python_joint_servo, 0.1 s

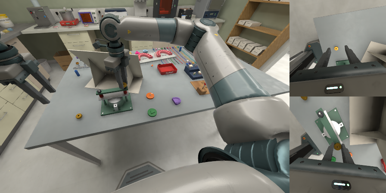R joints 102 22 -87 103 -78 95 -146, 552 -40 154, 0 0 -100, 75 -66 0, 31. L joints 116 52 -103 109 108 -93 -39, 550 298 179, 0 0 -100, 100 -8 0, 60. Torso joints 638. Camera 131 -24 502, 64 -21 -74, -31 -95 0
right.servo_j([1.776, 0.382, -1.512, 1.804, -1.357, 1.655, -2.556])
right.gripper.move(0.031)
left.servo_j([2.031, 0.908, -1.794, 1.910, 1.880, -1.615, -0.678])
left.gripper.move(0.060)
torso.move(0.638)

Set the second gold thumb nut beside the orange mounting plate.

right.servo_j([1.771, 0.380, -1.502, 1.802, -1.359, 1.665, -2.656])
right.gripper.move(0.023)
